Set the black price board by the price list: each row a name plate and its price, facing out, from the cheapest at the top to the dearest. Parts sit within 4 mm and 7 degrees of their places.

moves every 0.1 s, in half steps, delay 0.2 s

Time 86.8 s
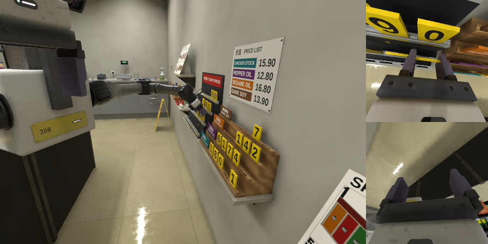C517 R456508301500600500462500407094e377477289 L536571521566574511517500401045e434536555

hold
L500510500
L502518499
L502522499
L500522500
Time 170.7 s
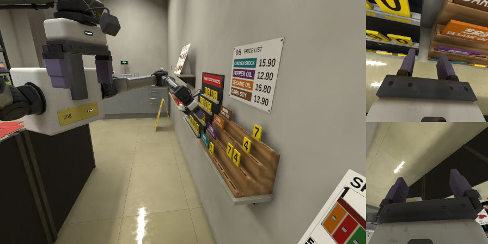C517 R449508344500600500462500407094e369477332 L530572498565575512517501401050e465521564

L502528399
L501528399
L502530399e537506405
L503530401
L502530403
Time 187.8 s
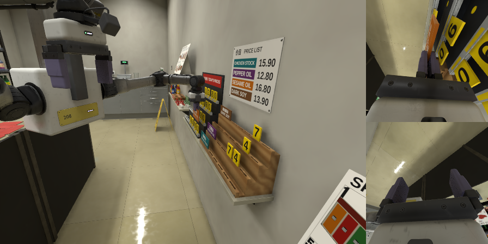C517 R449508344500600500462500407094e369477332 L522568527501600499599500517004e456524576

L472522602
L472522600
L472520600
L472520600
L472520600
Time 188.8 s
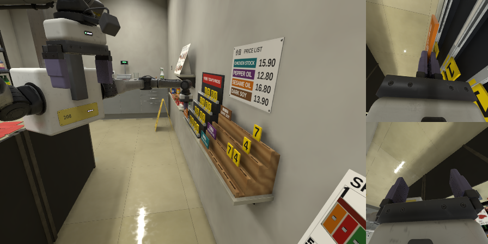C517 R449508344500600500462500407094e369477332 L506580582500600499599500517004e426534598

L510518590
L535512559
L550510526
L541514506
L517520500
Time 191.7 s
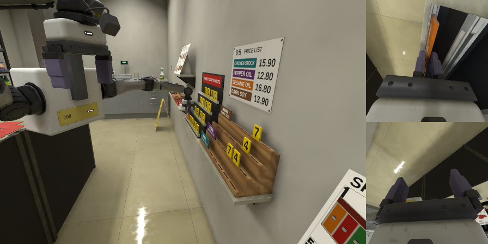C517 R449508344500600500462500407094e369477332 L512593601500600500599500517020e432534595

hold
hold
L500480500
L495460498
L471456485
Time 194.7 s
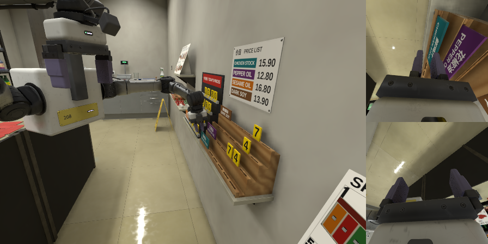C517 R449508344500600500462500408094e369477332 L528585475518598503597482517020e477531542

L515514505
hold
hold
hold
hold
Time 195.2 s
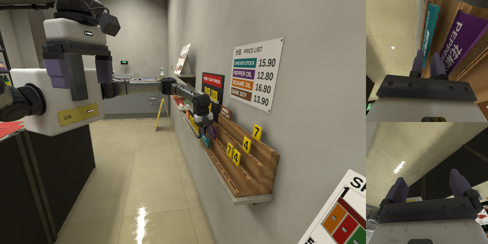C517 R449508344500600500462500407094e369477332 L534588475518598503597482517020e478531539

L501512508
L500522517
L501528519
L501526515500500500486
L503518507
L501510504
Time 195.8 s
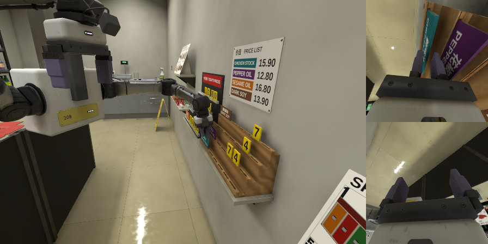C517 R449508344500600500462500407094e369477332 L534592478518598503597482517020e477534541

L501506502
hold
L500502500502500499497
hold
L503502501
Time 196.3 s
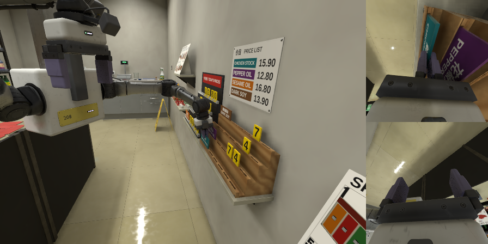C517 R449508344500600500462500407094e369477332 L534594478518598503597482517006e477534541

L503502501500500500505
hold
hold
L503496501498500507500
L503488501497500516500
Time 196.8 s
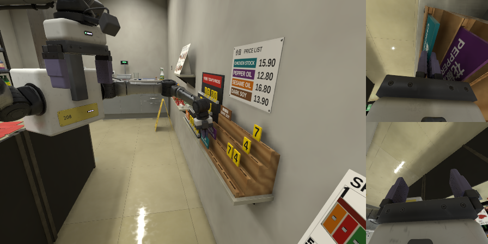C517 R449508344500600500462500407094e369477332 L534594478517599503597483517006e477534541

L502482499497500520500
L502478499495502521500
L500478500497500514500
L500478500500500506507
L500486500
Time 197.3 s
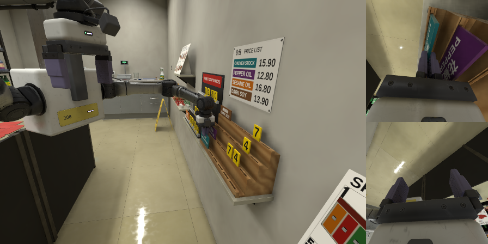C517 R449508344500600500462500407094e369477332 L534590478501600499599499517004e478534538

hold
hold
hold
hold
L484488497
L467474497
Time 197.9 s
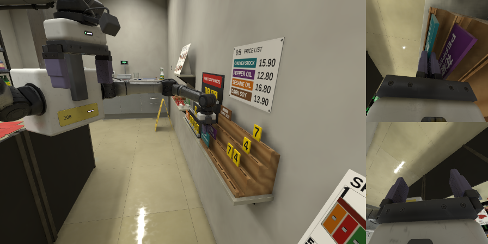C517 R449508344500600500462500407094e369477332 L534588479500600500599500517004e479533538

L449472513e485480544
L441478537e475480565
L454482571
L473484598
L484482611
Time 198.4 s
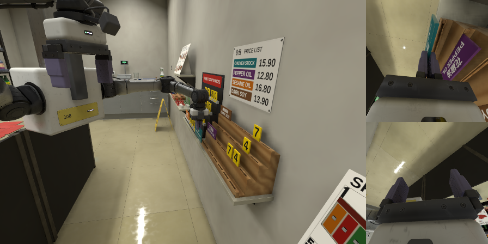C517 R449508344500600500462500407094e369477332 L522582486500600500599500517004e473529551

L489482613
L489484611500500500500
L489484611
L489484611
L491484612
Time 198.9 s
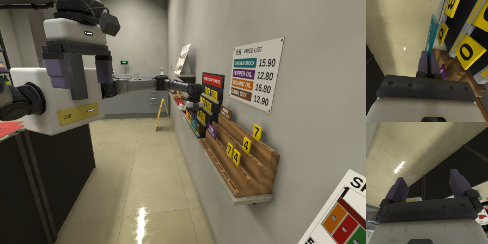C517 R449508344500600500462500407094e369477332 L518578516500600500599500517004e459529573

L490484611
L490482611
L489482611
L489484611
L490484611
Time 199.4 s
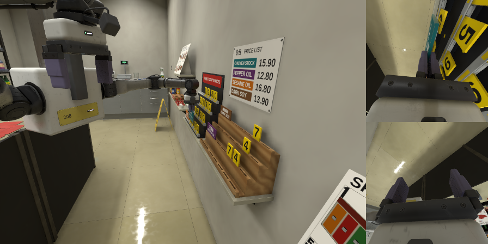C517 R449508344500600500462500407094e369477332 L515573546500600500599500517004e444530587

L490484611
L490484611
L489484611
L488484609
L492484608
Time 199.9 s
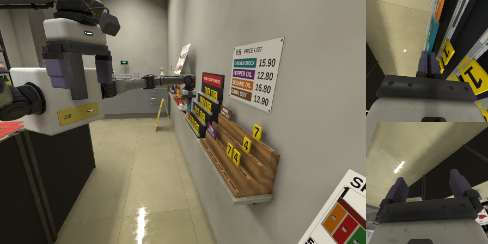C517 R449508344500600500462500407094e369477332 L512569576500600500599500517004e433531594

L506486607
L521486597
L543492563
Re500502500 L556502528e558486465
L543514505
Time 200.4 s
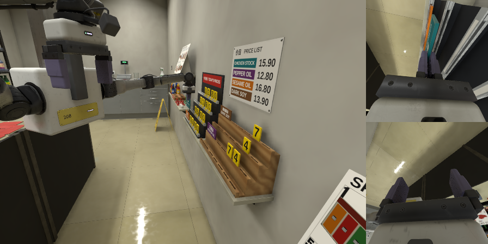C517 R449509344500600500462500407094e369477332 L516565602500600499599500517004e435531593

L520518501
L503518501
hold
hold
hold
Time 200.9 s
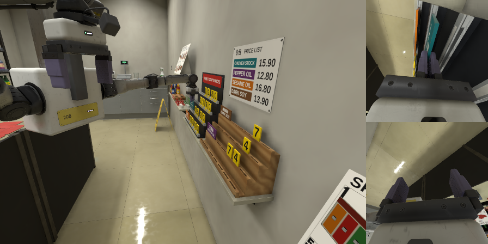C517 R449508344500600500462500407094e369477332 L521569603500600500599500517004e441530589

hold
hold
hold
hold
L502508499
L502516499
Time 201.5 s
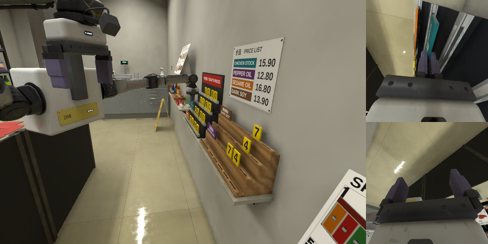C517 R449508344500600500462500407094e369477332 L521569603500600500599500517004e441529589

L502522499
L502522499
L500518500
L500516500
hold
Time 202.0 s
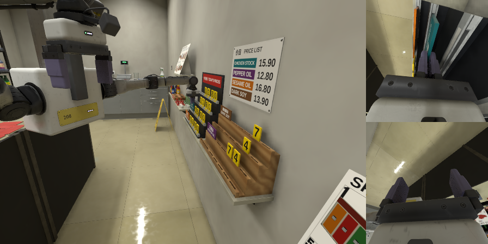C517 R449508344500600500462500407094e369477332 L521574603500600500599500517004e441531589

hold
hold
L500500500500500500516
hold
hold
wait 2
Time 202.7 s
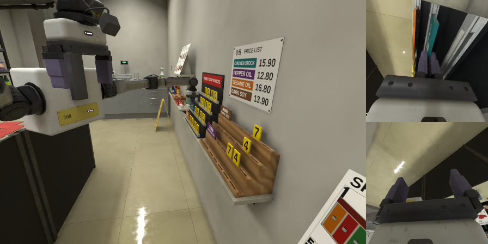C517 R449508344500600500462500407094e369477332 L522575603500600500599500517007e441531589

hold
hold
hold
L500480500
L495460498
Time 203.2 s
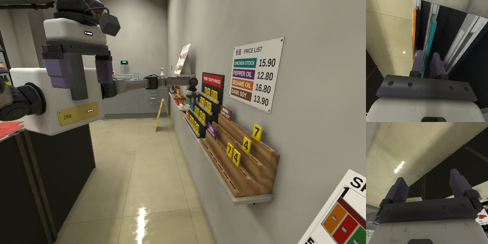C517 R449508344500600500462500407094e369477332 L522575603500600500599500517020e441531589

L474456486
L453464471
L467472440
L497478412
L521480396499500498500
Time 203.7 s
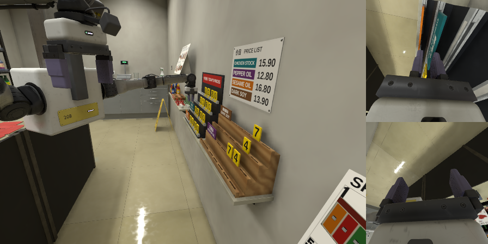C517 R449508344500600500462500407094e369477332 L515566598500600500599500517020e434531594

L527482396500500494500
L526484398501500491500
L526484398502500489500
L528482398501500487500
L528482398501500487500e531486475
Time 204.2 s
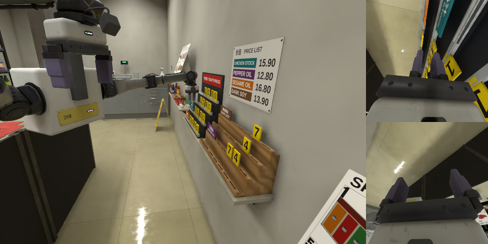C517 R449508344500600500462500407094e369477332 L520561571505600501598494517020e441529589

L528482398501500487500e536484471
L528482398501500487500e542484465
L528484400502500489500e542488463
L528482400501500487500e544482458
L528484398501500487500e546486453
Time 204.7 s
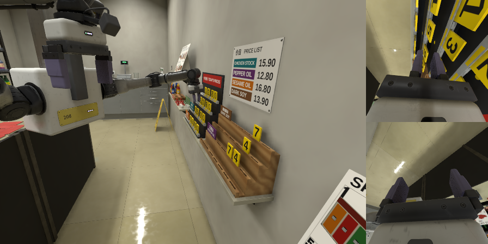C517 R449509344500600500462500407094e369477332 L528556543518598503597482517020e451525581

L526482398501500487500e547486448
L526482398502500489500e545484444
L528482400502500489500e544486441
L530482399501500487500e544484434
L528482400501502487500
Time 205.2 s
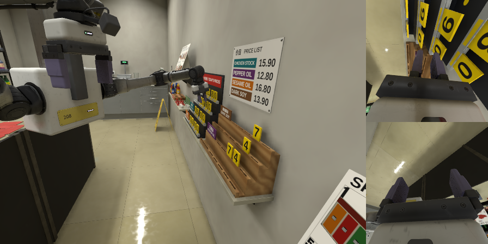C517 R449508344500600500462500407094e369477332 L535551516529596505594471516020e464521566

L531484401501502491500
L535486401500500494500
L546488406
L556492415
L562498444e526490411
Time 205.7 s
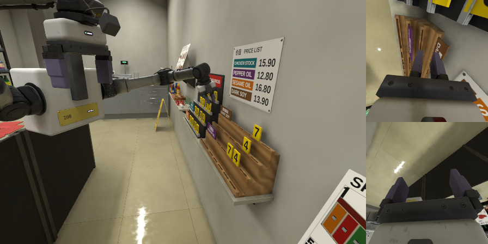C517 R449508344500600500462500407094e369477332 L544547489537593506591462516020e475518544

L563504474
L550510496
L532518505
L515512507
hold
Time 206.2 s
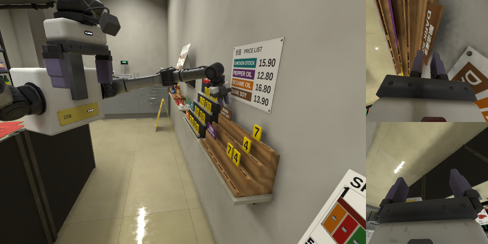C517 R449508344500600500462500407094e369477332 L559548478537593506591462516020e480518527

hold
L500500500
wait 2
L504514509
L504526518502500499500
L505528519
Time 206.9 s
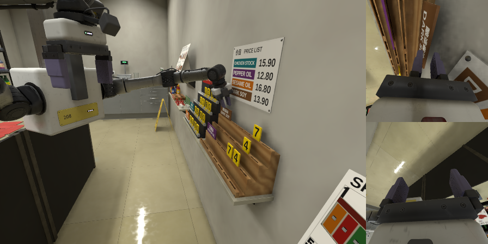C517 R449508344500600500462500407094e369477332 L560549479537593506591462516020e480518527

L506524517500500500486
L508518510
L506510504
hold
hold
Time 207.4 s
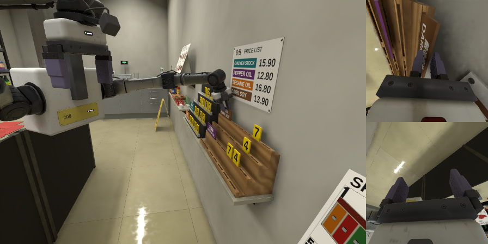C517 R449508344500600500462500407094e369477332 L562555483538592506591462516018e480521529

hold
hold
hold
hold
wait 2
L504494500
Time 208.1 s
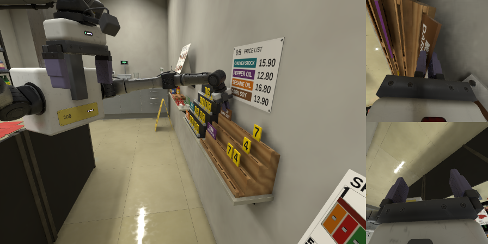C517 R449508344500600500462500407094e369477332 L562556483537593506591463516009e480521529

L504488500
L503480501501500502500
L498476501500500504500
L493480498498500511500
L489486498497500516500
L489486498496500518497
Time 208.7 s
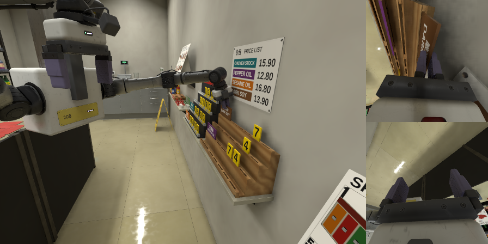C517 R449508344500600500462500407094e369477332 L561552483532595505593468516008e480520527

L487484499496500518500
L491490499499500513500
hold
L499498498500500500507
hold
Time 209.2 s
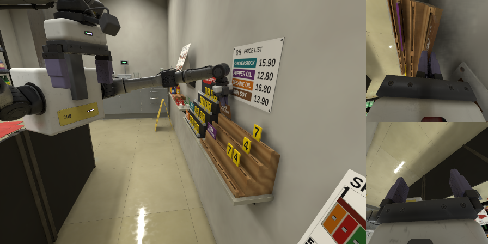C517 R449508344500600500462500407094e369477332 L558549482519598503597481516004e481518522

hold
hold
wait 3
L487488499
L470478499e491482533
L445480502
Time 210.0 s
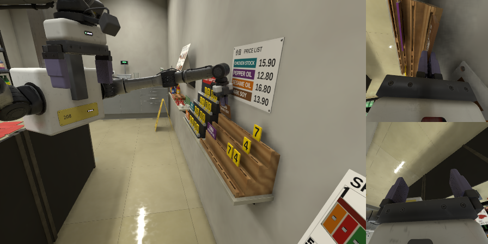C517 R449508344500600500462500407094e369477332 L557548482520598503597480517004e480518524

L426490513
L427496545
L438500575499500503500
L456502593498500507500
L470502601
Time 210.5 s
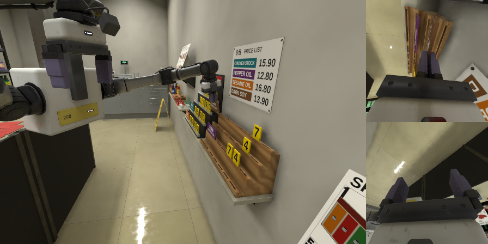C517 R449508344500600500462500407094e369477332 L541545491520598503597480517004e475517545

L478502605500500506500
L479502604498500507500e462504568
L481502603498500507500
L481502603500500506500
L481502603500500506500
